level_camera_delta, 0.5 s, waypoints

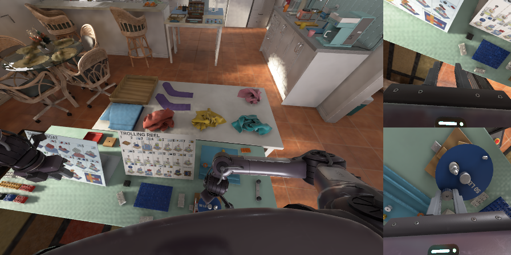R 91 717 139, 0 100 0, -77 0 -64, 22. L -490 530 170, 0 100 0, 98 0 19, 31. Base. Camera 852, 0 79 61, 100 0 0

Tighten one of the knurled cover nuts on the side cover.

R499500500500543500512 L499500501500501501500 B499500500
